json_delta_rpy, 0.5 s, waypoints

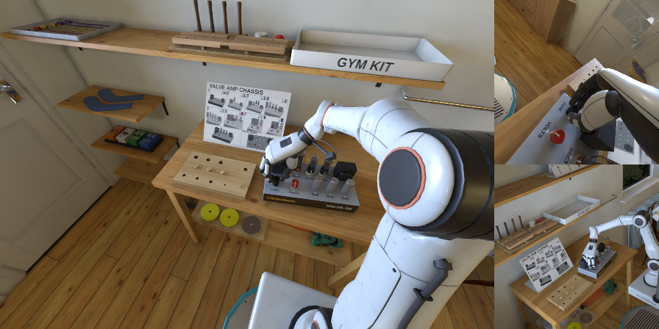R 491 221 103, -1 -2 -100, -33 94 -1, 16, tips 21 47 176, 34 83 178, 9 84 178, -14 61 79, -31 59 72. Base. Head 19 47. Camera 17 183 680, 64 22 -73, 32 -95 0

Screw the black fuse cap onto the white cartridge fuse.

{"arm": {"position": {"x": 0.0, "y": -0.5, "z": -0.5}, "rotation": {"roll": 0.0, "pitch": -0.4, "yaw": -13.9}, "grip": 0.01, "thumb": {"thumb_x": 1.0, "thumb_y": 14.4, "thumb_z": -4.0}, "index": {"index_x": -1.7, "index_y": -7.0, "index_z": -2.7}, "middle": {"middle_x": -0.7, "middle_y": -7.5, "middle_z": -2.9}, "ring": {"ring_x": -0.2, "ring_y": 0.4, "ring_z": -0.6}, "little": {"little_x": 0.7, "little_y": -0.5, "little_z": 0.5}}, "base": {"forward": 0.1, "left": 0.0, "turn_left": 0.0}, "head": {"pan": -0.1, "tilt": 0.0}}
